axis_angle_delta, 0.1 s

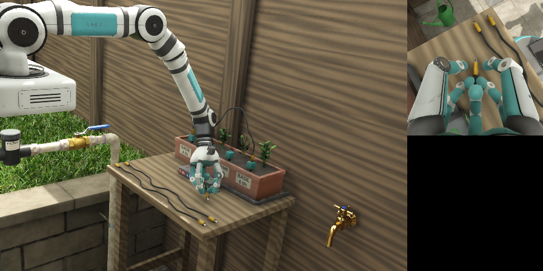R 604 -158 839, -27 -48 -84, -16 88 -45, 29, tips 0 -37 147, 35 -11 147, 7 7 143, 13 -17 93, -7 -4 143. Camera -270 -1042 1432, 65 69 -31, 75 -66 10

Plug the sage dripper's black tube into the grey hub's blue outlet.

position: 0.0 0.0 0.2; rotation: 0.12 0.99 -0.04 0.6; gripper: 1.4; index: 0.0 0.0 0.0; middle: -0.7 -0.4 -0.4; ring: 0.0 0.0 0.1; little: 0.7 0.3 -0.4
